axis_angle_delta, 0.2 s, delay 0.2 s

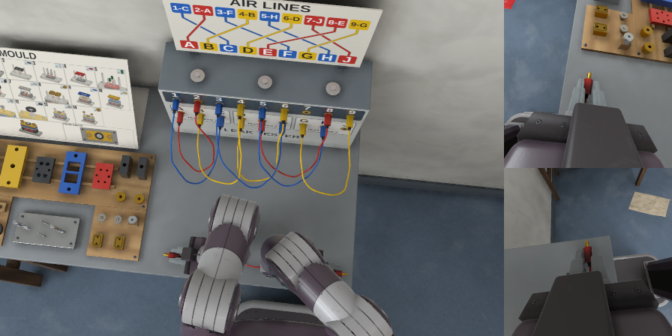R 291 -98 45, 3 -72 -69, -100 -4 1, 15. L 291 319 45, 4 72 -70, 100 -5 0, 15. Base. Camera 137 97 1487, 28 3 -96, 11 -99 0

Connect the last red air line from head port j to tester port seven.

right position: 4.1 -1.8 5.5; rotation: 0.03 -0.05 1.00 16.3; gripper: 0.0
left position: 4.2 -3.4 6.2; rotation: -0.09 -0.10 -0.99 15.9; gripper: 0.0
base: 0.0 0.0 0.0
